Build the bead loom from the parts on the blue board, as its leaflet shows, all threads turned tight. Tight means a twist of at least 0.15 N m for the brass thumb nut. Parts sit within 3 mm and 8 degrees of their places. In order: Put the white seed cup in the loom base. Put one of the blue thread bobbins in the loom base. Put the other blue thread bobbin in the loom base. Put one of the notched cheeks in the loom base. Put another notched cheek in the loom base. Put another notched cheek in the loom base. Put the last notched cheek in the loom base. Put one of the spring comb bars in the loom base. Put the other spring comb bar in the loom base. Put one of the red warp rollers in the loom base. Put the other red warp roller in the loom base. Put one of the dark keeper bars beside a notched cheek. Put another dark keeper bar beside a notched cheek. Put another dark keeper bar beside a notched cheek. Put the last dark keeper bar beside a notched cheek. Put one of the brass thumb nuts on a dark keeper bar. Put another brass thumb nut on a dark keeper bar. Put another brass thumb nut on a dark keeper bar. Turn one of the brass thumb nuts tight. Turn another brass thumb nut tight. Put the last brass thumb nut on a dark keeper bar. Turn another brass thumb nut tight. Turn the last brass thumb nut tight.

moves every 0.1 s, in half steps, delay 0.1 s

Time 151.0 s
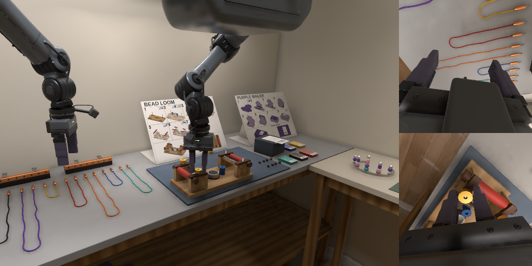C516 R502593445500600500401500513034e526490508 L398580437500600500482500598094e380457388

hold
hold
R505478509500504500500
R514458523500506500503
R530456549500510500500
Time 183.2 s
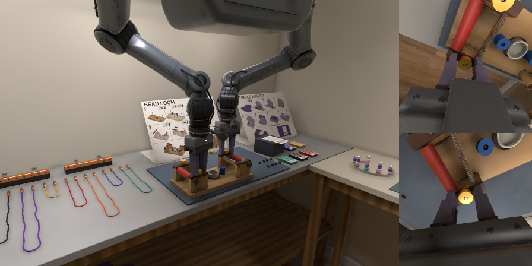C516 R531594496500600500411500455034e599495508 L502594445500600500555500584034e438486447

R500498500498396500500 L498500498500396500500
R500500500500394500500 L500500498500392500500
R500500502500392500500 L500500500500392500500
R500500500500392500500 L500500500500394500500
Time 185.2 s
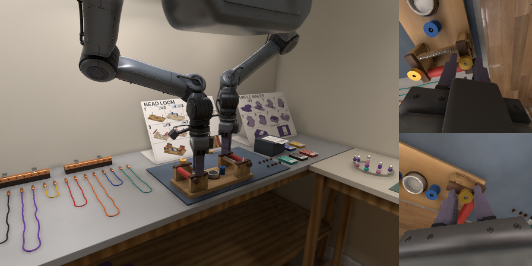C516 R531594496500600500515500599031e586480522 L502594445500600500536500407031e432504431

R502500498500392500500 L500500500500394500500e500496502
R500500498500392500500 L500500500500394500500e500502498
R500500500500394500500 L500500500500392500500e500502498
R500500500500394500493 L500500500500392500493e499510490
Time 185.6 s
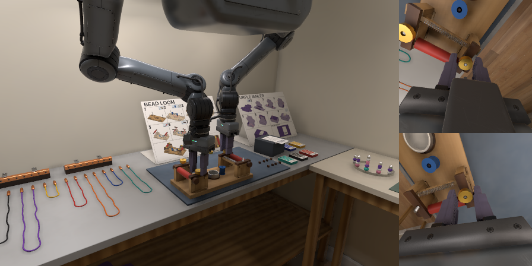C516 R531594495500600500438500579031e581476524 L502594445500600500593500462031e433504431

R500500502500392500500 L502500500500392500500
R498500500500400500500 L500500498500400500500e501528470
R500500500500440500500 L498500500500440500500
R500500502500480500496 L498500502500480500495
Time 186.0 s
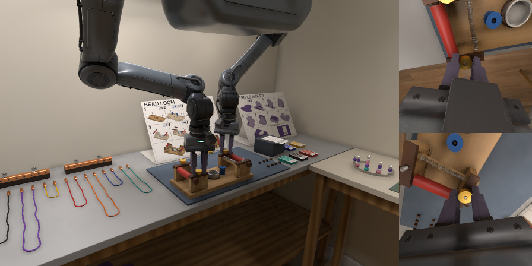C516 R531594495500600500403500523025e577473526 L502594445500600500596500528025e433509426

hold
R500500502500500500495
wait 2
R500500502500540500504 L498502502500544500504
R500502500500582500500 L498502502500588500500
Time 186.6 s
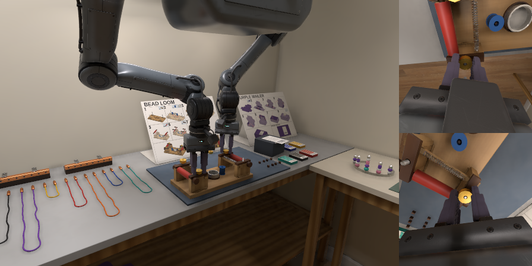C516 R531594496500600500403500525024e578473526 L502594445500600500597500526024e433508427

R500502500500594500500 L498502502500602500500e497468536
R500502500500596500500 L498502502500604500500
R500502500500596500500 L498502502502604500500
R500500500500596500500e515512491 L498502502502604500500e507464535
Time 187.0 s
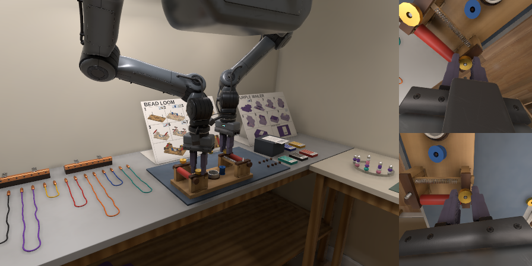C516 R531594496500600500444500583024e583477523 L502594445500600500587499451024e432501434

R500500500500596500500 L498500502500604500500
R500500500500594500500 L498500502500604502500
R500500500500594500500 L498500502502604502500e517460538
R500500500500596500500 L498500502502604500500
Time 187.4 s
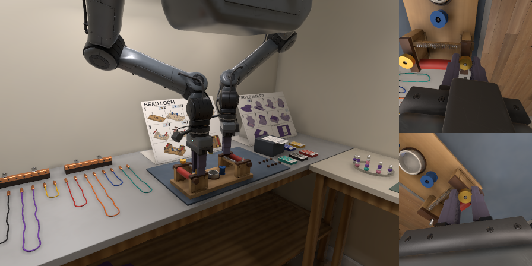C516 R531594496500600500513500599024e587480521 L502594445500600499528499404024e435493441

R500500500500596500500 L498500502500606500500e512472523
R500500500500594500500 L498500502500606500500e507488511
R500500500500594500500 L498500502502604500500e502496504
R500500500500596500500 L498500502502604500500e500502498
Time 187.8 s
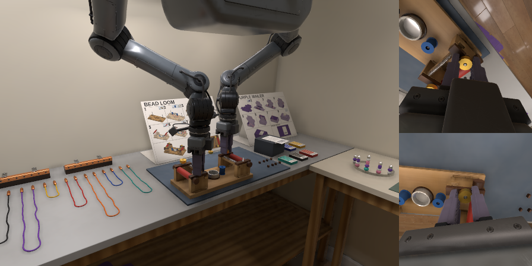C516 R531594496500600500576500565024e590484519 L502594445500600499452500412024e436489444

R500500500500596500500 L500500502500604500500e504496502
R500500500500588500500 L500500502500596500500e504496502
R500500500500554500500 L500500502502560500500
R500500502500520500500
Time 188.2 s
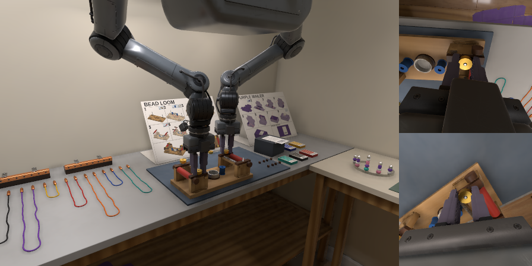C516 R531594495500600500600500505024e592486517 L502594445500600500406500466024e437489445

hold
R500500502 L500500502500500500500
hold
R500500502500508500500 L500500502500506500500
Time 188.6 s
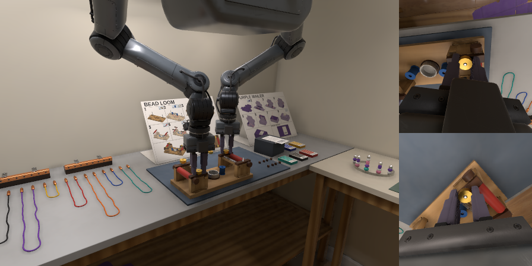C516 R531594495500600500600500501024e592486517 L502594445500600500405500470024e437489445

R500500502500540500500 L500500502500538500500e498506498
R500500502500568500500 L500500502500566500500e500500500
R500500500500550500500 L500500500500550500500
hold
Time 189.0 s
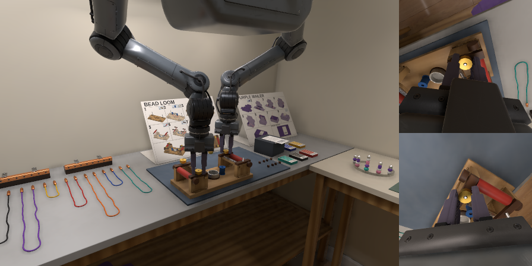C516 R531594496500600500595500468024e593487516 L502594445500600500400500503024e437488445

L500500500500504500500
hold
hold
R498500500500540500500 L500500500500540500500e496508496
R498500500500572500500 L500500500500572500500e496506496
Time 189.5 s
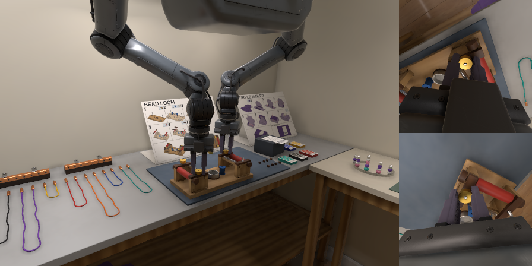C516 R531594496500600500593500463024e593488515 L502594445500600500400500508024e437489445

R498500500500552500500 L500500500500552500500
R500500502500520500504
hold
hold
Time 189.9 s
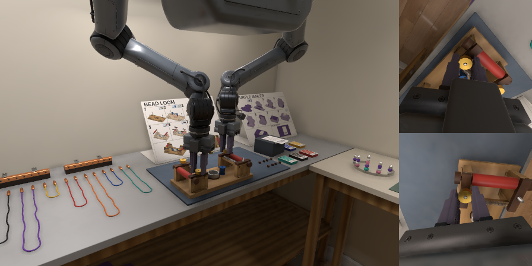C516 R531594496500600499577500436024e594488514 L502594445500600500407500538024e437489445

hold
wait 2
R500500500500538500500 L498500500500540500500e496506496
R500500500500570500500 L498500500500572500500
R498500500500552500500 L498500500500552500500e501492506
